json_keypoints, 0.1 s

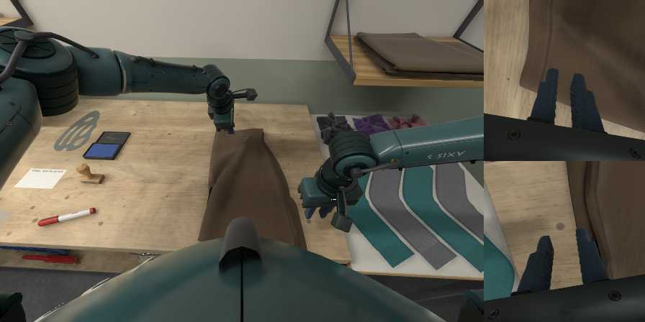R 325 -179 739, 0 0 -100, -6 100 0, 26. L 620 36 760, 33 -15 -93, -94 2 -34, 15. Base. Head 0 49. Camera 107 0 1184, 65 0 -76, 0 -100 0
{"right": {"points": [325.4, -179.0, 858.6, 326.4, -202.2, 738.7, 323.5, -156.7, 738.5]}, "left": {"points": [580.3, 53.8, 872.0, 603.4, 36.2, 754.3, 636.5, 35.6, 766.1]}, "base": [0.0, 0.0, 0.000], "head": [0.000, 0.858]}

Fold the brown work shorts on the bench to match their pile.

{"right": {"points": [325.5, -178.9, 858.6, 326.4, -202.3, 738.8, 323.5, -156.8, 738.5]}, "left": {"points": [565.4, 71.6, 872.3, 574.7, 60.5, 751.9, 608.0, 60.0, 759.4]}, "base": [0.0, 0.2, 0.000]}
